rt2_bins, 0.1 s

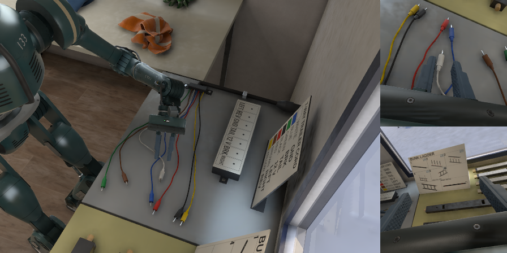R 369 -453 433, 89 30 -34, 28 -96 -9, 110. L 477 136 59, 29 -75 -60, -93 -37 1, 26. Base. Camera 806 -364 919, -28 58 -77, 87 48 4

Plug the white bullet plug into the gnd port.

0 128 128 128 128 128 128 0 128 127 127 128 128 127 194 128 128 128
